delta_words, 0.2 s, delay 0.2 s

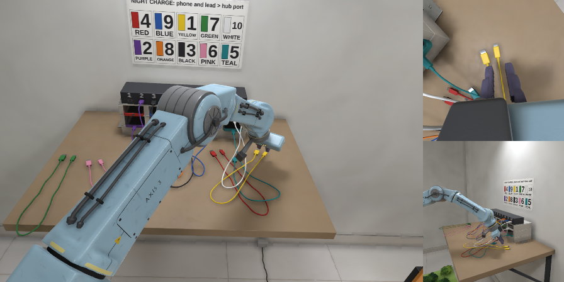R 197 552 794, 27 84 46, 86 0 -51, 19. Camera 609, 3 56 83, 100 -5 0

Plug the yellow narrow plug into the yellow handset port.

R right 13 down 40 away 22 tipaway 0
